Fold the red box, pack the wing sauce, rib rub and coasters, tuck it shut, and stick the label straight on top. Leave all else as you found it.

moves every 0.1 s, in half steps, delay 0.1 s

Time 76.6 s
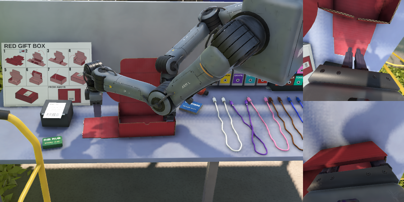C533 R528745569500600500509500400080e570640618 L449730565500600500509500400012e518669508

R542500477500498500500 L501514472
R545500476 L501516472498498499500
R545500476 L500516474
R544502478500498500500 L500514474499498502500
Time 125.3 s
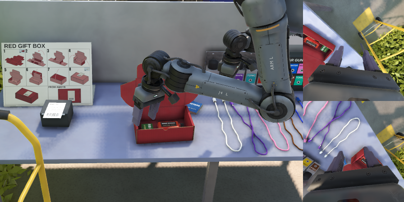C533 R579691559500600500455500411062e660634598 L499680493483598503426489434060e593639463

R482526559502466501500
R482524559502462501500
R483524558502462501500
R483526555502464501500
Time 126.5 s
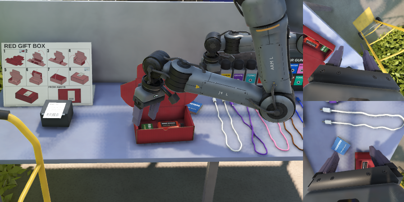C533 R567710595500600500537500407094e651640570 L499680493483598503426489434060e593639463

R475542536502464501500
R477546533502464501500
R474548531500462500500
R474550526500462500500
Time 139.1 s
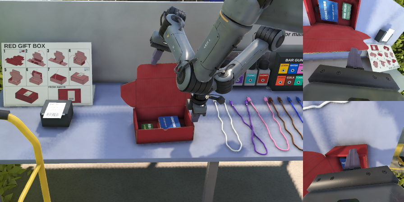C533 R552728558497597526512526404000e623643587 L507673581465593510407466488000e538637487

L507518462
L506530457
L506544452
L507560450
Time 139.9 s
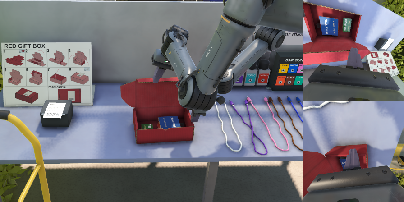C533 R552728558497597526512526404000e623643587 L509689565465593509407466488000e536638471

L499558513
L496548526
L496540530
L496532533
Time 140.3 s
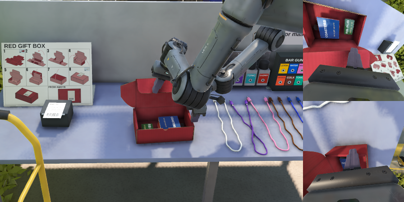C533 R552728558497597526512526404000e623643587 L508700569465593509407466488000e532636476

L496524530
L497514520
L500504500
L504496463
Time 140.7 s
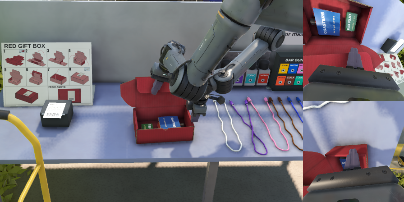C533 R552728558497597526512526404000e623643587 L508704574465593509407466488000e532636481

L508490430
L511482417
R502506501 L511472422
R502490501 L507474439
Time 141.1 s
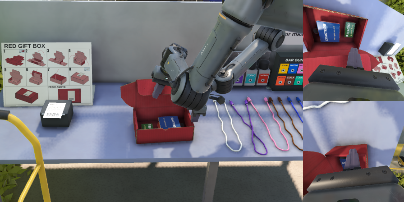C533 R552728558497597526512526404000e623643587 L510701560465593510407466488000e533637464

R502472501 L504480460
R500476504 L502488482
R499492502 L501496494
hold
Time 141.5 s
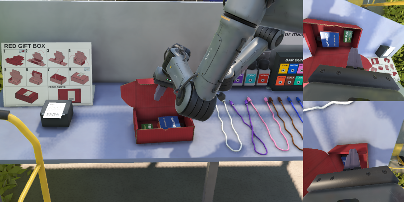C533 R552724559497597526512526404000e623643590 L510697553465593510407466488000e535637458

hold
R513492510500500500540 L482498503499516502540
R524486522500500500540 L464494506499532506540
R528486527500500500540 L456494510499536506540
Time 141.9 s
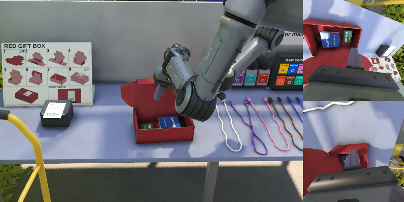C533 R554723560497597526512526404000e625642593 L508697553465593512406465496000e533636458

R528486524500500500540 L459496513497536505540e472488504
R530486523500500500540 L462496516497536505540
R528486524500500500540 L459498517497534505540
R526486526500500500540 L462500516497534505531
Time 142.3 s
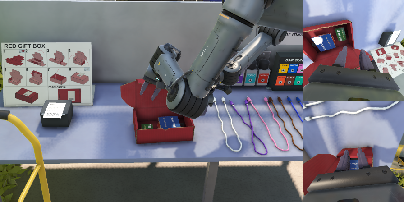C533 R560720565497597526512526404041e631641600 L499695556465592520411461523054e526633459

R526486526500500500530 L462502519497536505500
R524486526 L463502522497536505500
R523486528 L465502523498536503500
R521486531503498499500 L466504524498536503500
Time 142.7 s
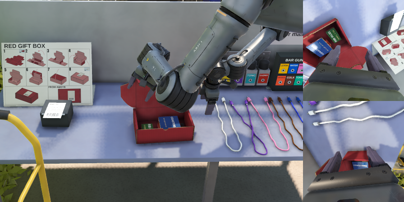C533 R565716571497597525512526404078e636638606 L490696561468591527422459547078e519629461

R521484531506494499500 L466504524499536506500
R514484534507492497500 L467502527499536506500
R508484536507492497500 L468504525497534505500
R503482537507492497500 L469504528497534505500
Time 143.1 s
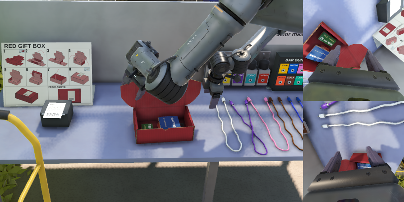C533 R569713579497596529517529406078e637635614 L483697566473590534440457567078e512624466

R499482537507490497500 L471506529497536505500
R494484536507490497500 L472506530497536505500
R491484537508492498500 L472506530498536503500
R487484537508492498500 L474506531500536504500
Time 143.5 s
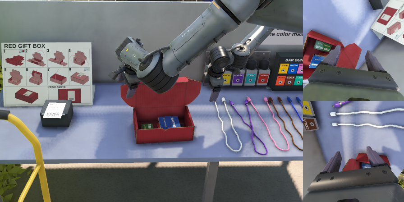C533 R569709587496594534524534409078e636632621 L476698573479590538462457582078e507619474

R487484537507490497500 L474504531499536506500
R486484534507490497500 L478506531497534505500
R485484535507490497500 L478506536497534505500
R483484534507490497500 L478506536497536505500
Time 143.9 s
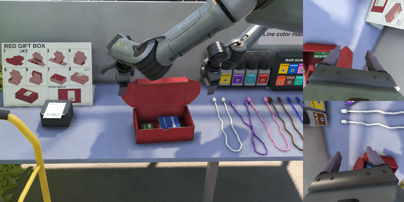C533 R566705595495592539532538413078e635629625 L471699580487590541488457590078e503614484

R486484534507492497500 L482504536497534505500
R485486535506496499500 L489506545498528503500
R486490534 L495508551498522503500
R494494522 L498506534499512502500
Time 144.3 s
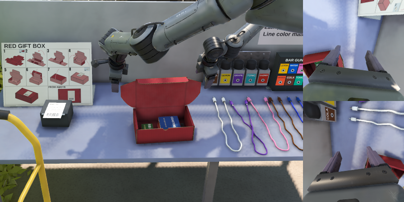C533 R562702602495591542536541416078e636628626 L467701589494591542511459590078e504608502

L499502509499504502500
hold
hold
hold
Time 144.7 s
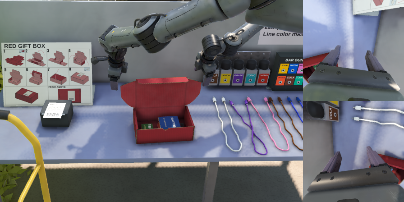C533 R562701604495591542536541416078e636628626 L467701592495591542515460590078e505607504

hold
R498500499500498500500 L499502502
R497500501
R489500498 L508498502
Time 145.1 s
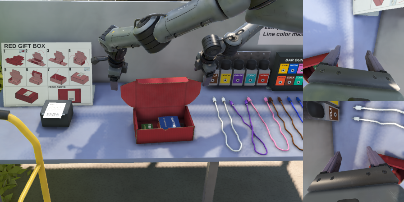C533 R562701604495591542537541417078e636628626 L467701592495591542515460590078e505607505

R484500492 L517500496
R485500482 L518500485
R491500473 L516500477
R496500469 L513500471
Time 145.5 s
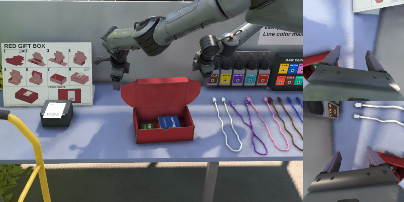C533 R559701601495591542537541417078e632629625 L470701591494591542515460590078e504609498

R494500468 L514500469501500498500
R490498466 L519500469
R485496463 L526498469
R479494461499502506500 L534496472501500494500
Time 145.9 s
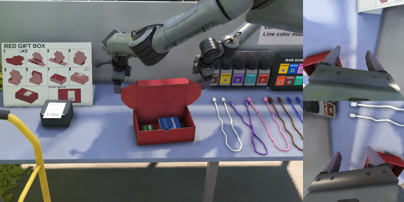C533 R559701594495591542538541417078e627630625 L472701583494591542515460590078e502612487

R471492463498504511500 L537496474502498489500
R467492466497502512500 L538496476501498487500
R464494471499500513500 L541494483501500487500
R460494480500494512500 L545494492502508489500
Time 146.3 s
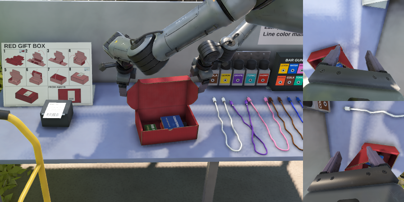C533 R553700587489590541535543416078e620630624 L480700577500591543512458590078e502614479

R458494488500488507500 L544496497502514492500
R461496488499480502500 L542498497501520498500
R467500485498474499500 L536502494499526502500
R481506481500476496500 L526506488500524504500
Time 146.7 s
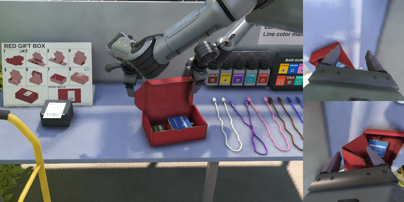C533 R544699583481590539543544421078e617631622 L489699576509590543522456587078e502614478

R492510479501482494500 L516510482500518504500
R495514474501484494500 L509512475499516506500
R497516475501482494500 L509516475500518507500
R497524467499476490500 L513526468499522509500
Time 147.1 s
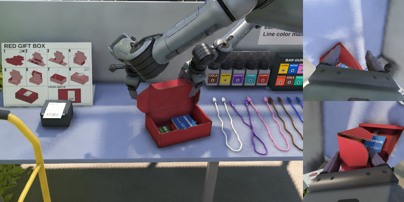C533 R542701578479590537556542429078e616633618 L492701572511591541537458583078e501613475

R496538457498472487500 L518538459496526510500
R499544455497476489500 L518550459496522507500
R500548465498482492500 L514552469497516505500
R505550473497490493500 L506540475498508503500
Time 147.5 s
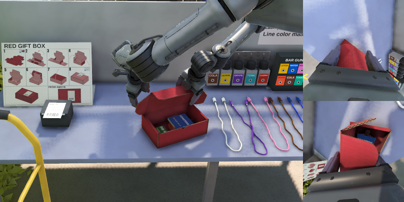C533 R541708570479592533569538439079e615636611 L495709564512592536553463576078e502615472

R506546475495496497500 L503540476497502501500
R509546482 L499538483
R511546486496496495500e517514466 L501534487497500501500
R512538477487494490500e538520453 L501526479487502502500
